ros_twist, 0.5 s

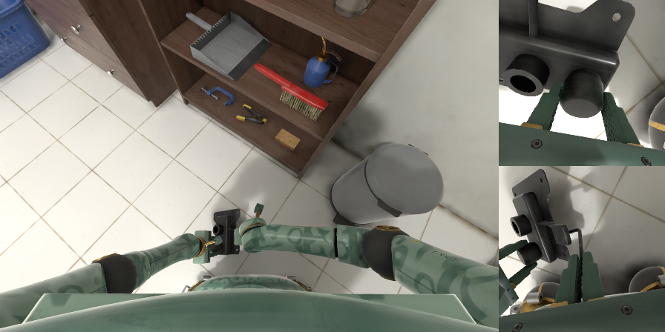R 324 -4 239, 1 6 -100, 1 -100 -6, 4. L 295 143 104, 1 -31 -95, -100 -2 0, 48. Base. Head 0 69. Camera 296 0 1013, 36 0 -93, 0 -100 0

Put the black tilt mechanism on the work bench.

right_twist: {linear: {x: 0.000, y: 0.000, z: 0.000}, angular: {x: 0.00, y: 0.00, z: 0.00}}
right_gripper: {position: 0.000}
left_twist: {linear: {x: -0.002, y: 0.005, z: 0.020}, angular: {x: 0.15, y: 0.01, z: -0.01}}
left_gripper: {position: 0.038}
cmd_vel: {linear: {x: 0.000, y: 0.000}, angular: {z: 0.000}}
head: {pan: 0.00, tilt: 0.00}
